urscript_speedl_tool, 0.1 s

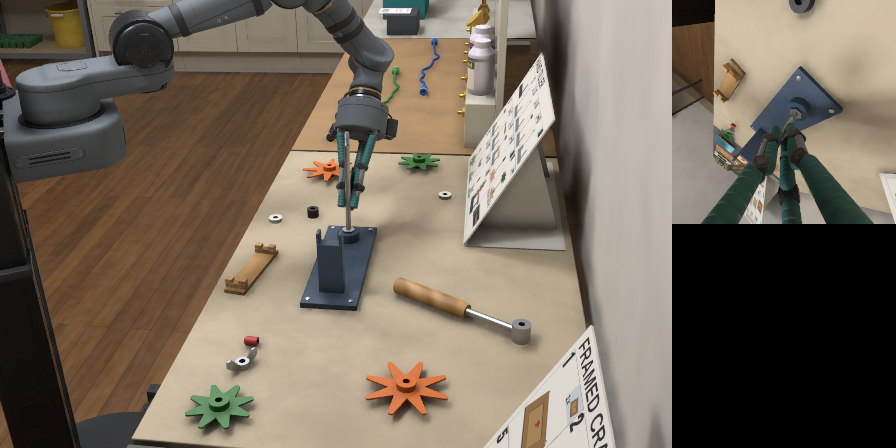R -3 704 1445, -18 78 -60, 21 63 75, 12. Base. Camera 792, -2 46 89, 100 4 0

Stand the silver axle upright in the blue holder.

speedl(in_tool([0.000, 0.000, 0.000, 0.00, 0.00, 0.00]), a=5)
rq_move(183)
set_base([0.000, 0.000, 0.00])
